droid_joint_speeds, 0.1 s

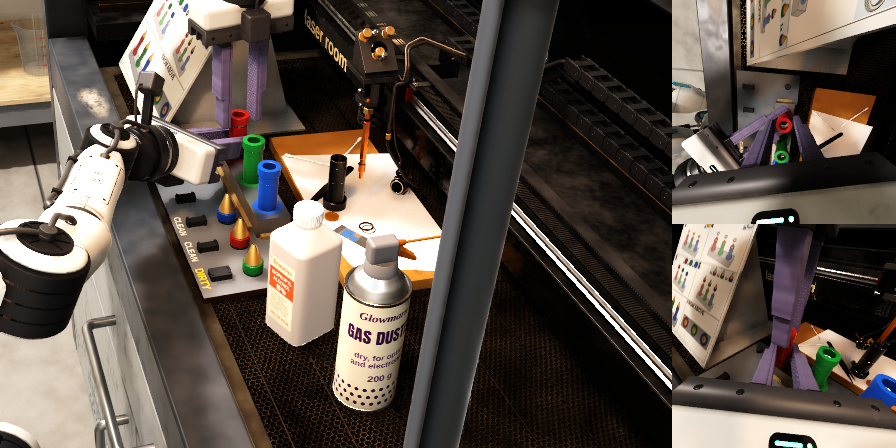R joints 68 -15 -100 76 -1 -37 -100, 449 359 56, 51 80 -32, 84 -54 0, 24. L joints 105 65 -101 101 -83 92 -18, 448 358 100, 0 0 -100, 81 59 0, 36. Torso joints 285. Base. Camera 559 -793 726, 2 82 -57, 100 3 8

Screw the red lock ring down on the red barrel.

[-0.02, 0.00, 0.00, -0.01, -0.02, 0.00, 0.00, 0.93, -0.04, 0.02, 0.05, 0.02, -0.02, 0.01, 2.17, 0.72, 0.006, 0.000, 0.000, 0.00]
